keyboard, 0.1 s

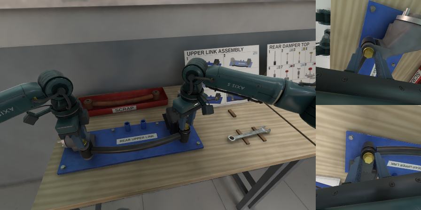R 103 407 396, 0 100 0, -81 0 -58, 30. L -250 408 323, -1 100 -1, -24 1 97, 31. Base. Head -11 39. Camera 538, 0 63 78, 100 0 0

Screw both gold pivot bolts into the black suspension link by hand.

R> x28 L> x30
